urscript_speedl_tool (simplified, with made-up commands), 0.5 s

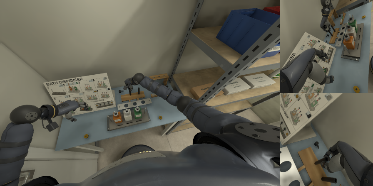R -87 629 484, 0 100 0, -69 0 73, 3, tips 15 33 124, 17 58 125, 7 44 65, -10 41 58, -21 41 53. L -351 522 214, 0 100 0, -52 0 -85, 62, tips 15 -8 125, 24 -85 125, 6 -85 125, -10 -40 66, -21 -39 60. Base. Camera 738, 0 82 57, 100 0 0

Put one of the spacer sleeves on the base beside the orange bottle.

right: speedl(in_tool([0.137, -0.047, -0.129, 0.01, 0.01, 0.00]), a=5)
right: rq_move(255)
right: set_thumb([0.003, 0.001, 0.001])
right: set_index([0.000, 0.000, 0.000])
right: set_middle([0.000, 0.001, -0.002])
right: set_ring([-0.002, 0.002, -0.003])
right: set_little([0.000, 0.001, -0.002])
left: speedl(in_tool([0.000, 0.000, 0.000, 0.00, 0.00, 0.00]), a=5)
left: rq_move(92)
left: set_thumb([0.000, 0.000, 0.000])
left: set_index([0.000, 0.000, 0.000])
left: set_middle([0.000, 0.000, 0.000])
left: set_ring([0.000, 0.000, 0.000])
left: set_little([0.000, 0.000, 0.000])
set_base([0.000, 0.000, 0.000])
